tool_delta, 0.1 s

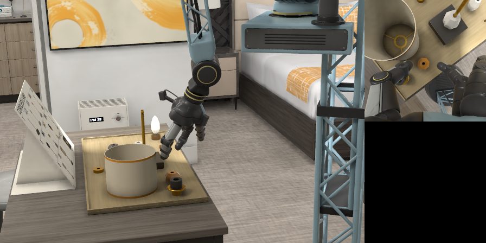R -47 565 1649, -37 90 21, 48 -1 88, 59, tips 0 -42 176, 30 122 159, 0 40 178, -30 125 157. Camera 683, -1 28 96, 100 3 0

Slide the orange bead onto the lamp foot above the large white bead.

R494501514501499499501t500499500i500503497m500500500r500500500
